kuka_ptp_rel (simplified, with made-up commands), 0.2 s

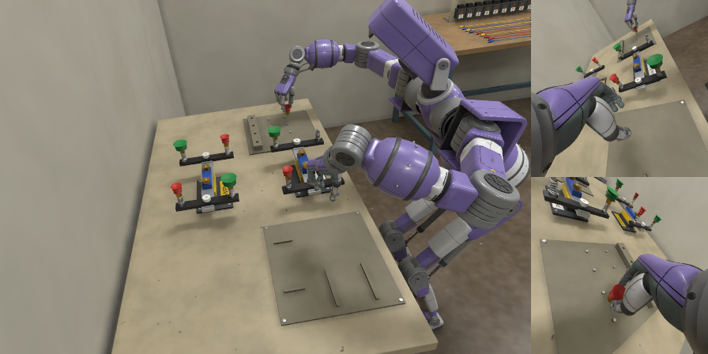R joints 128 86 -93 78 119 -69 -54, 481 -490 74, 0 0 -100, 75 66 0, 13, tips 15 27 124, 16 66 125, 6 44 64, -10 41 57. L joints 135 65 -81 94 118 -80 -35, 506 247 196, 0 0 -100, -38 93 0, 42, tips 15 -18 124, 24 -75 126, 6 -75 125, -10 -40 66. Torso joints 344. Base. Camera 706 982 825, -5 -80 -60, -99 13 -9

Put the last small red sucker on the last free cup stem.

R: PTP_REL {A1 0.50, A2 1.99, A3 2.31, A4 10.34, A5 -3.48, A6 0.30, A7 8.25}
R: GRIP(0.0)
L: GRIP(41.6)
